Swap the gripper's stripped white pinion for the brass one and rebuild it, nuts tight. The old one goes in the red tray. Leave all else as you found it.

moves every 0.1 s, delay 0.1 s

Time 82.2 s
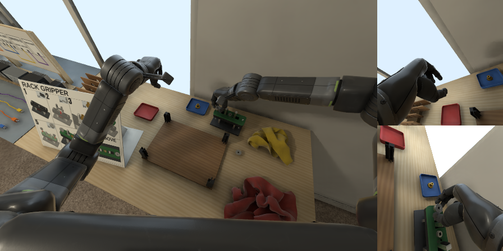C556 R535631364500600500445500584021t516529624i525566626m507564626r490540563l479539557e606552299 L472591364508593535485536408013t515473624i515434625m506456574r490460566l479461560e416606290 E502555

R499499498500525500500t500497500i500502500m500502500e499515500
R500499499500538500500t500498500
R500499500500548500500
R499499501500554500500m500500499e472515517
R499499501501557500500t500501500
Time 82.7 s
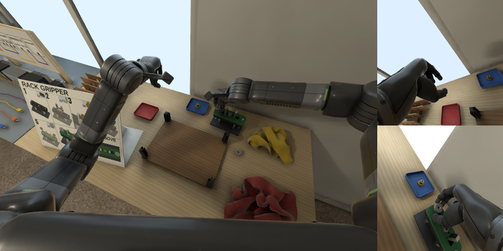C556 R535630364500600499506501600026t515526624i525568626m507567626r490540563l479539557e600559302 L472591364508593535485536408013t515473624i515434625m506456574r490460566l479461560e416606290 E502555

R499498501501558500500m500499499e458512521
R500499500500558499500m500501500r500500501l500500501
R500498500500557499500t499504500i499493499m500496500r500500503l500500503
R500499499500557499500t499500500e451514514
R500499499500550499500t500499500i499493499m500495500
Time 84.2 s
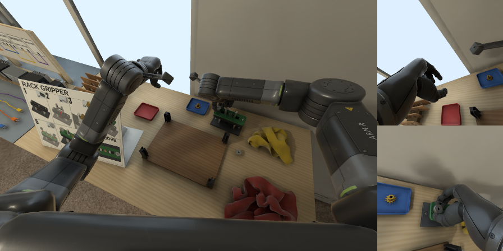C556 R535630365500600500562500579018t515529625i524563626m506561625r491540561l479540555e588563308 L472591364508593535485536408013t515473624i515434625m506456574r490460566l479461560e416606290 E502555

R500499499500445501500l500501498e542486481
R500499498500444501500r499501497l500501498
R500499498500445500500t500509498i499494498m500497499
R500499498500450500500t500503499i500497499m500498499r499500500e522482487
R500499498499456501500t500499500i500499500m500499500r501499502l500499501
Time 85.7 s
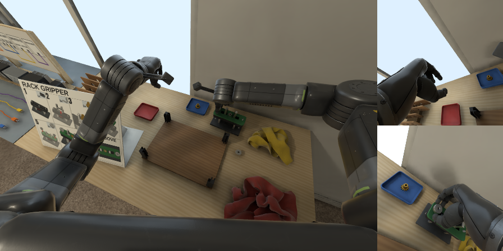C556 R535630365499600501555500584026t515526624i524567625m506566624r491539560l478540554e590563307 L472591364508593535486536408013t515473624i515434625m506456574r490460566l479461560e416606290 E502555

R499499499499557499500t500505500i500496500m501497501e451515515
R499499498499552499500
R500499498500517499500t500499500i500496500m500495500l500500501
R501499499500476499500t501499500i500496500m500499500e518491497
R502499499500451500500t501502499i499500500
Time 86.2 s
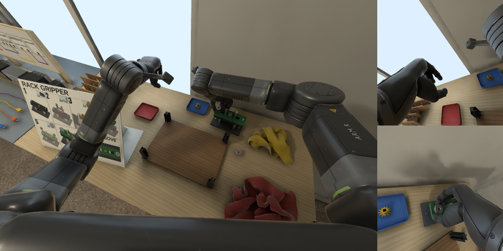C556 R536630364500600501586499551021t515527625i524563625m506563626r490540566l479539560e580566310 L473591364508593535486536408013t515473624i515434625m506456574r490460566l479461560e417606290 E502555

R501499498499445500500t501508499i499499500m500498499r500500499l500500499
R500499498500444500500t501512498i499497499m500495498r500500497l500500497e545486482
R500498499500444500500t500512497i499494498l501500497
R500498499500444500500m499494498r500500497e538486480
R500499499500445501500t499509498l501500498
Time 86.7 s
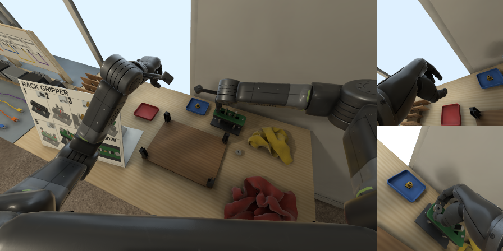C556 R535630364501600500506500600018t516530624i524564625m506563625r490540563l479539557e600559302 L472591364508593535485536408013t515473624i515434625m506456574r490460566l479461560e416606290 E502555

R500499499500451501500t500503499i500498499m500498499r500501500l499500500e519481489
R500499498500459501500t500499500i500501500m501501500r500500501l499500501e506470498
R499499498500465501500t500498500i500501500m501502500e495462505
R499499499500487501500t500497500i500501500m501501500e498483502
R500498500500513500500t500496500i500502500m500501499r500500501e500509500
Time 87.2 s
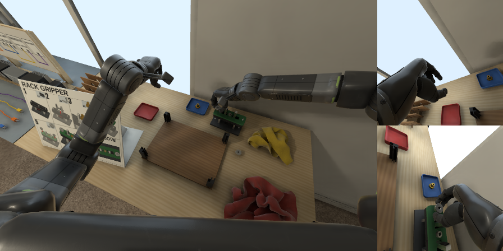C556 R535630364500600500445500584022t516529624i524566625m507566626r490540564l478539557e604547300 L472591364508593535486536408013t515473624i515434625m506456574r490460566l479461560e416606290 E502555

R501499499499530500500t500498500
R501498500500540500500
R499499500501549500500
R498498501501554500500e470513518
R498498501500556500500m500501500l501500501
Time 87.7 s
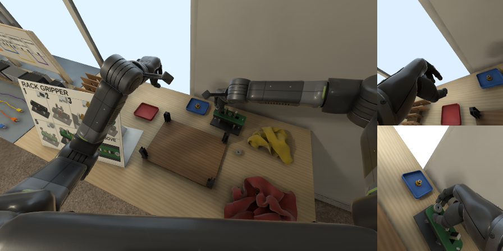C556 R535630364499600500514500599026t516526624i524568625m506567625r490540564l478539557e598556304 L472591364508593535485536408013t515473624i515434625m506456574r490460566l479461560e416606290 E502555

R499499500500556499500r500500501
R499500499500556499500t499500500i500499500r500500502l501500502e453514519
R499499498500556499500t499504500i500495500m500496500
R499498499500556500500t499500500l500500501e453512513
R499499498499543500500i500495500m500496500
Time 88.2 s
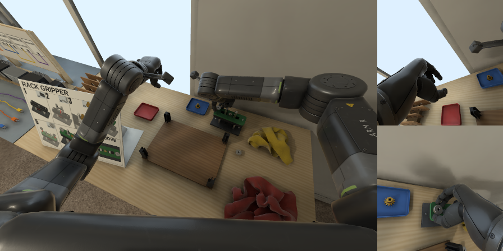C556 R535630365499600501590500544022t515527624i524564625m506565625r490540566l479539559e578563312 L472591364508593535486536408013t515473624i515434625m506456574r490460566l479461560e416606290 E502555

R500499498499522499500i500495500m500496500
Rt500501500i500499500m500499500
Rt501506499i499497499m500498499r500500499
Rt501510498i499496498m500497498r500500497l500500498
R499499499500495500500t501511497i499494498m500496498l501500497
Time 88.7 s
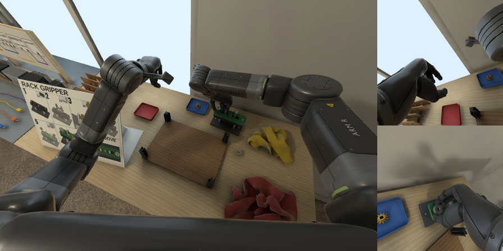C556 R535630364500600500596500526019t515528624i524563626m506562625r490540565l479539559e573564312 L472591364508593535485536408013t515473624i515434625m506456574r490460566l479461560e416606290 E502555

R500499500500476500500t501508498m500497499r500500497
R501499500500457501500t500505499i499495499m500498500r500500497l501501497
R501499499500446501500e543484489
R501499499500444500500r500500497l500500498
R500499499500444500500r500500497l500500498
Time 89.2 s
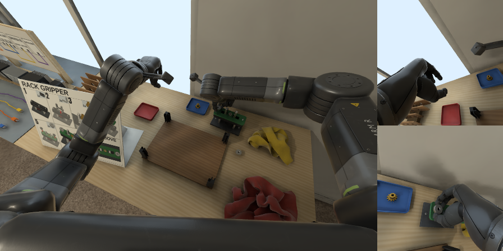C556 R535630365500600500557500582019t515529624i524563626m506562625r490540561l479540555e588559309 L472591364508593535485536408013t515473624i515434625m506456574r490460566l479461560e416606290 E502555

R500499499500444500500t500507498i499495498m500498499l500500498e540488481
R500499498500444501500t500508498i499494498r500501497l500501498
R500499498500446501500t500506499i499496499r500500499e530485482
R500499498500454501500t500501500i500499500m500499500r500500501l500500501e516482490
R500499498500462500500t500498500i499500500m500500501
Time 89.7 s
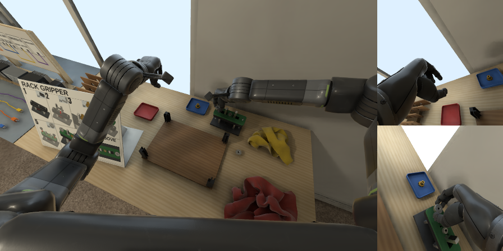C556 R535630364500600500469500595019t515530624i524564626m506563625r491540558l479540553e604552300 L472591364508593535485536408013t515473624i515434625m506456574r490460566l479461560e416606290 E502555

R500500498499467500500t500497500i500501500m500501500
R500500499499486501500t500497500i500501500m500501500e503499498
R500500499500512501500i500501499m500502499e505518496
R500500498500530500500e502531497
R500499500500540500500i500501500
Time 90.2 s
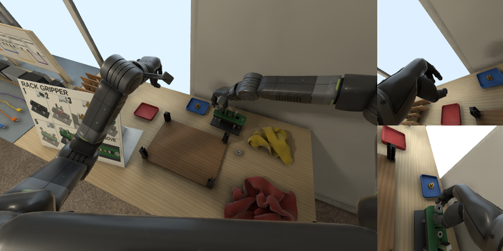C556 R535630364500600500461500592025t515526624i524567625m506566625r491540559l479540554e606554299 L472591364508593535485536408013t515473624i515434625m506456574r490460566l479461560e416606290 E502555

R500499501500548500500
R499498500501554500500
R499498500501557500500i500501500m500501500r500500502l500500502e463514520
R499499500500557500500
R499499500500557499500e452507521
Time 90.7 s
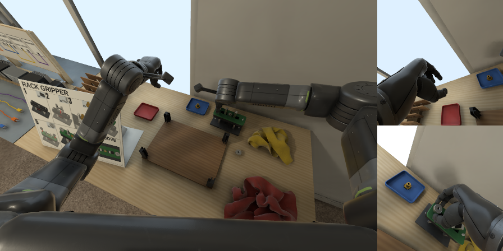C556 R535630365499600500548500588026t515526624i524568626m506567625r491540561l479540555e592563306 L472591364508593535485536408013t515473624i515434625m506456574r490460566l479461560e416606290 E502555

R500499499500557499500t500504501i500494500m500496501r499500505l500499504
R500498500500557499500e451509515
R500500498499533499500t500505500i499493499m500496500
R500499499500492499500t500499500i499493500m500494500
R501498499500459500500t501504499i499497499m500498499
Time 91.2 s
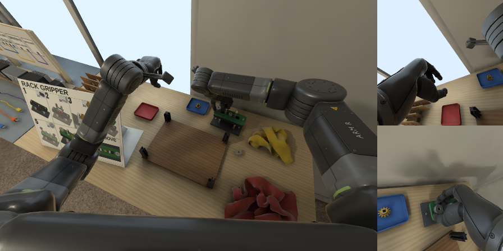C556 R536630364500600500589500545020t514528625i524563626m506563626r490540566l478539559e578566311 L473591364508593535486536408013t515473624i515434625m506456574r490460566l479461560e417606290 E502555

R501498498500446500500t501509498i499495499m500497499r500500499l501501499e544484487
R500499497500444500500t501515496i499495497m500496497r500500497l501501497
R500499498500444500500t500514496i499493498
R500499499500444500500i499492497r500500497e540486480
R501498499500444500500t499511497m500494498r500500497l501500498
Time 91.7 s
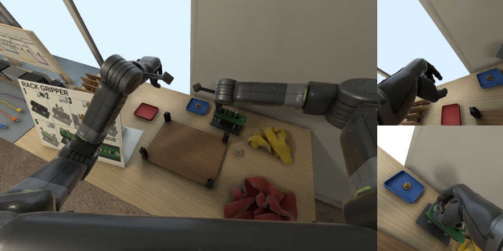C556 R535630364500600500514500599017t516531624i524563626m506563625r490540563l479540556e599559303 L472591364508593535485536408013t515473624i515434625m506456574r490460566l479461560e416606290 E502555

R501499499500448500500t500506499i499496499m500497499r500500499l500500499e525484485
R500499499500454501500t501500500i499500500m500499500r500500501l500500501e515480491
R500499498499460501500t500499500i500501500m500501500
R500499499500480501500t500498500i500501500m500501500
R500499499500508501500t500497500i500501500m500502500e502509498
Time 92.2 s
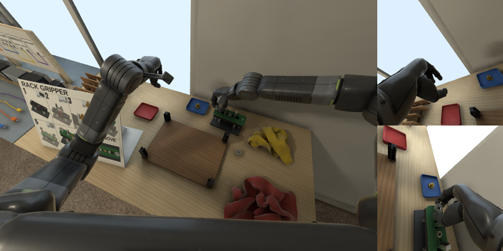C556 R535630364500600500445500583021t516529625i525565626m506564626r490540563l478540557e606551299 L472591364508593535485536408013t515473624i515434625m506456574r490460566l479461560e416606290 E502555

R500499499500529500500t500497500i500502500m500503500
R500499500500540500500i500503500
R499499501500548500500i499502499m500501499
R499499500500554500500r500500501
R499498500501556500500i499500500r500500502l500500501e463513520
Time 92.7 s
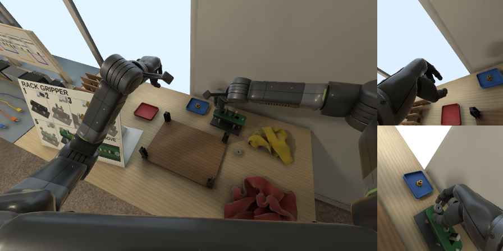C556 R535630364499600499511501599026t516527624i524568625m506567625r490540563l479540557e600560302 L472591364508593535485536408013t515473624i515434625m506456574r490460566l479461560e416606290 E502555

R499498500501556499500t499500500i500499500l500500502
R499498500500556499500r500500502e453511520
R499500499499557499500t499503500i500495500m500496501l501499502
R499499499499557500500t500501500i500495500r500500501
R499499498499545500500i500494500m500495500e461510509
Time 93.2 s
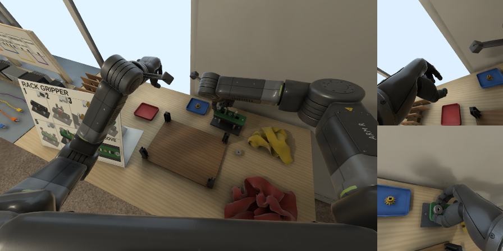C556 R535630365499600501589500546022t515527625i524565626m506565626r490540566l479539560e578567311 L472591364508593535486536408013t515473624i515434625m506456574r490460566l479461560e416606290 E502555

R500499498499523499500i500494500m500494500
Rt500501499i500498499m500499499
R500499498500501500500t501506499i499497499m500497499r500500499l500501499
Rt501511498i499496498m500496498r500500497l500500498
R500499499t501513497i499494498m500495498l501500497
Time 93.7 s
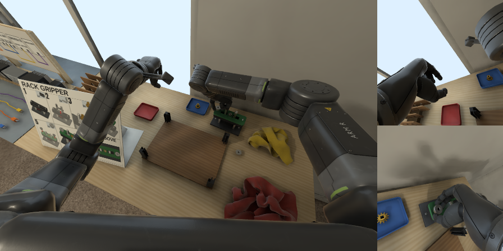C556 R535630364500600500597500526019t515529624i524563626m506562625r490540565l479539559e573567312 L472591364508593535485536408013t515473624i515434625m506456574r490460566l479461560e416606290 E502555

R500499499500496500500t501509498r500500497l501500497
R501499499500478500500t501506498i499495498m500496498r500500497
R501499499500458500500r500500497l501500497
R501499499500447500500i499495499m500497499r500500497l500500498e543486489
R500499499500444500500r500500497l500500498
